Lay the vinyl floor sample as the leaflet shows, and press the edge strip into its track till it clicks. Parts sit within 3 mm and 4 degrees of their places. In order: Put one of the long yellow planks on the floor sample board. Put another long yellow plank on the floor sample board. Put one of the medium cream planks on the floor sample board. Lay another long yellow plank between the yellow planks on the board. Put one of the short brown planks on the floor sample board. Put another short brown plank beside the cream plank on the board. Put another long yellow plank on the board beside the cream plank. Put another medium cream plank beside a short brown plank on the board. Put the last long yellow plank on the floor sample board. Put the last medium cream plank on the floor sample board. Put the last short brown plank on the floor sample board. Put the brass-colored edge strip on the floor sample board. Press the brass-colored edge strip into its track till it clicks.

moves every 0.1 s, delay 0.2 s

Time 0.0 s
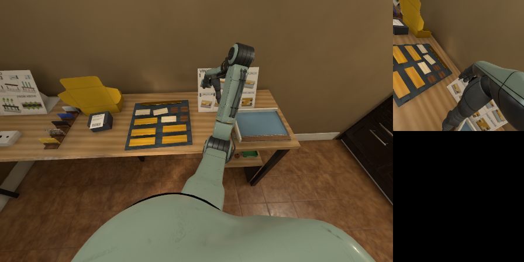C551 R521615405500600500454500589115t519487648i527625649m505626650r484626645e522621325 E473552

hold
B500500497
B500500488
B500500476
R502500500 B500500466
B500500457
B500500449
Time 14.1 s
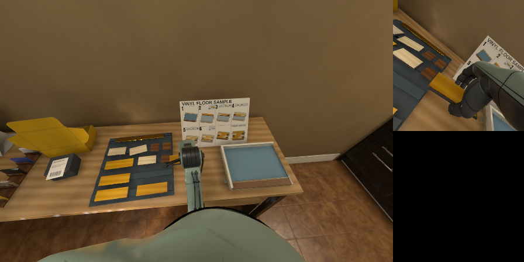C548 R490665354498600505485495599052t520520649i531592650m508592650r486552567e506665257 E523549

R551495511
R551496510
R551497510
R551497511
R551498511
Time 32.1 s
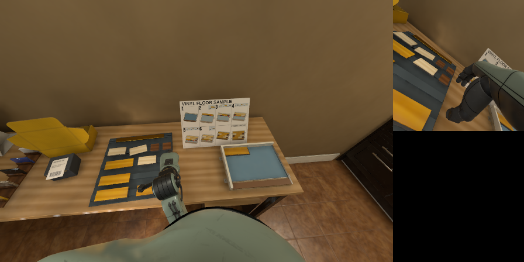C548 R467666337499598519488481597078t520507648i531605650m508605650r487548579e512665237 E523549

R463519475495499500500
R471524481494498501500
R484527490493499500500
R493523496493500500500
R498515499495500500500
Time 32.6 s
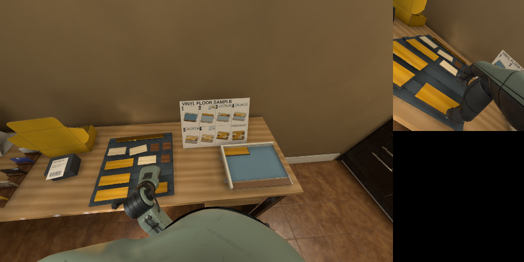C548 R447674323499599513486487598078t520507648i531605650m508605650r487548579e514665240 E523549

R500508501497499500500
hold
R500500500
hold
hold
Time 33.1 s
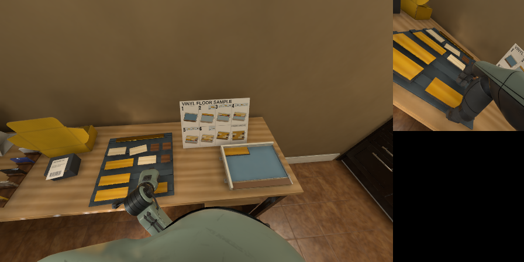C548 R446681322500600505486495599078t520507648i531605650m508605650r487548579e513665240 E523549

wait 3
R501500499
hold
R500500500
hold
R500501500t500504500i500498500m500498500
R500508500t500508500i500494500m500495500
R500515501t500511500i500491500m500491500
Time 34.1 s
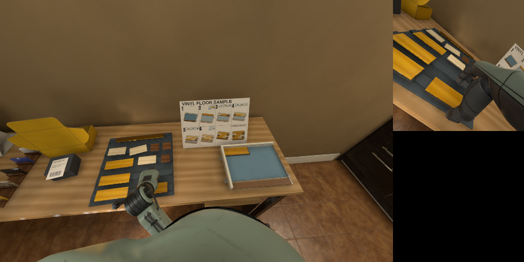C548 R446681322499600505486495599078t520507648i531604650m508605650r487548579e513665240 E523549

R500516500t500512500i500490500m500490500
R500513500t500510500i500490500m500489500
R500509500t500501500i500499500m500499500
R500505500t500503500i500499500m500499500r500500498
Rt500506499i500498499m500499499r500500496
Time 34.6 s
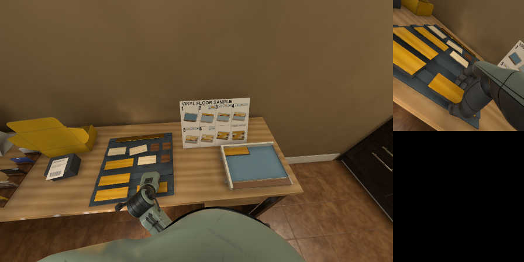C548 R446688322500600505486495599053t520520648i531592650m508592650r487548579e515665238 E523549

Rt500508499i500495499m500496499
Rt501509499i500495500m500495499r500500496
Rt501509499i499495500r500500497
Rr500500497
Rt501510499i499495499m499495499r500501497
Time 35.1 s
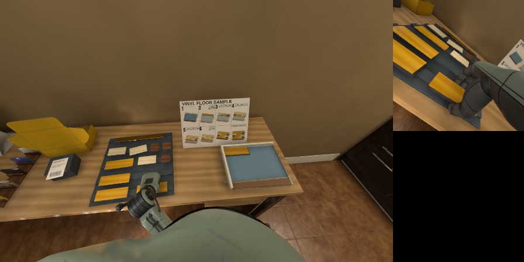C548 R446689322500600505486495599052t520521648i531593650m509593650r487548575e516665238 E523549

Rr500501497
hold
Ri500495500r500501497
R500497500
R500491500
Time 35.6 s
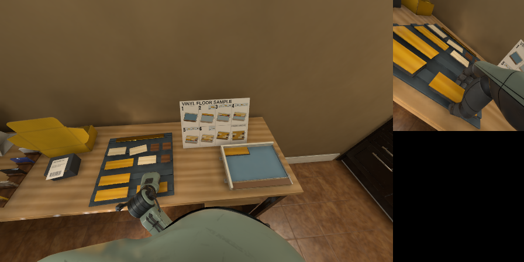C548 R446689322499600505486495599052t520521648i530592650m508593650r487549570e516665238 E523549

R500482500r500502499
R502474501
R514471505
R529473510499501500500
R539481514
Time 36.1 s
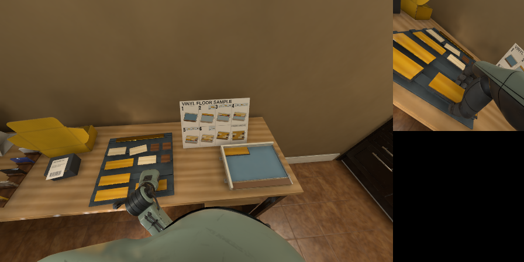C548 R447680322499600505485495599052t520521648i531592650m508593650r487552568e513665240 E523549

R543489516499500500500
R544494515499500499500
R542495515
R541496515499501499500
R542497514
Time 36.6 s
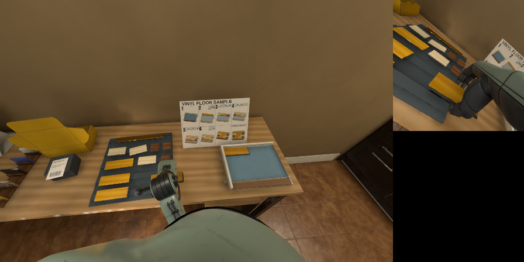C548 R468672330499600503486497599052t520521648i531592650m508593650r487552568e512665237 E523549

R543496514
R543496515
R543497515500501499500
R545498514
R547497515
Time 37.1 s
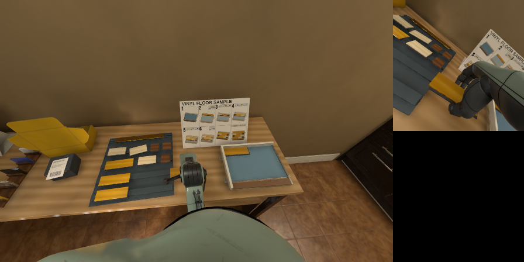C548 R492670338499600502486498599052t520521648i531592650m508593650r487552568e508665239 E523549

R549496516
R551496517500501499500
R552497517
R552497516500501499500
R552497516
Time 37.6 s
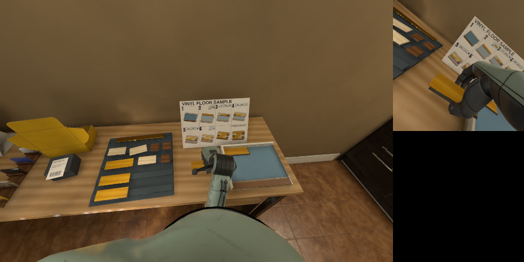C548 R519669347499600502487498599052t520521648i531592650m508593650r487552568e509665250 E523549

R552497516
R552497516501501499500
R552497515
R552497515
R552497516501502499500
